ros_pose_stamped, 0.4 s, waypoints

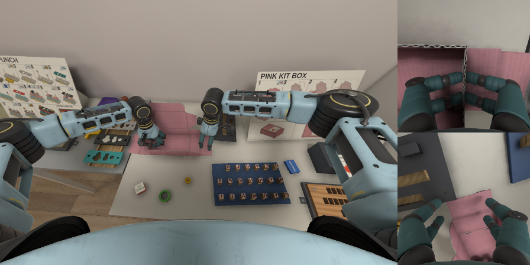R 446 -44 39, -1 1 -100, -95 32 1, 76, tips 19 -46 131, 19 46 131, -19 46 131, -19 -46 131. L 440 212 -7, -13 0 -99, 3 100 0, 0, tips 19 7 108, 19 -7 108, -19 -6 106, -19 7 106. Base. Head 0 56. Camera 123 0 567, 56 0 -83, 0 -100 0
right_pose: {position: {x: 0.4461, y: -0.0438, z: 0.0392}, orientation: {x: 0.584, y: -0.811, z: -0.008, w: 0.001}}
right_gripper: {position: 0.0759}
right_thumb: {thumb_x: 0.0185, thumb_y: -0.0462, thumb_z: 0.1308}
right_index: {index_x: 0.0186, index_y: 0.0459, index_z: 0.1313}
right_middle: {middle_x: -0.0186, middle_y: 0.0462, middle_z: 0.1312}
right_ring: {ring_x: -0.0186, ring_y: -0.0464, ring_z: 0.1312}
left_pose: {position: {x: 0.4400, y: 0.2123, z: -0.0065}, orientation: {x: -0.015, y: -0.998, z: 0.000, w: 0.064}}
left_gripper: {position: 0.0000}
left_thumb: {thumb_x: 0.0186, thumb_y: 0.0069, thumb_z: 0.1082}
left_index: {index_x: 0.0186, index_y: -0.0069, index_z: 0.1075}
left_middle: {middle_x: -0.0186, middle_y: -0.0064, middle_z: 0.1057}
left_ring: {ring_x: -0.0186, ring_y: 0.0069, ring_z: 0.1058}
base: {forward: 0.0000, left: 0.0000, turn_left: 0.000}
head: {pan: -0.001, tilt: 0.976}

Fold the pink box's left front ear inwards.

right_pose: {position: {x: 0.4703, y: -0.0634, z: 0.0485}, orientation: {x: 0.307, y: -0.951, z: -0.026, w: 0.004}}
right_gripper: {position: 0.0765}
right_thumb: {thumb_x: 0.0185, thumb_y: -0.0466, thumb_z: 0.1308}
right_index: {index_x: 0.0186, index_y: 0.0463, index_z: 0.1313}
right_middle: {middle_x: -0.0186, middle_y: 0.0464, middle_z: 0.1314}
right_ring: {ring_x: -0.0186, ring_y: -0.0461, ring_z: 0.1313}
left_pose: {position: {x: 0.4395, y: 0.2123, z: -0.0125}, orientation: {x: -0.015, y: -0.997, z: -0.001, w: 0.071}}
left_thumb: {thumb_x: 0.0186, thumb_y: 0.0040, thumb_z: 0.1063}
left_index: {index_x: 0.0186, index_y: -0.0029, index_z: 0.1058}
left_middle: {middle_x: -0.0186, middle_y: -0.0054, middle_z: 0.1069}
left_ring: {ring_x: -0.0186, ring_y: 0.0059, ring_z: 0.1077}
base: {forward: 0.0001, left: 0.0000, turn_left: 0.000}
head: {pan: -0.001, tilt: 0.974}
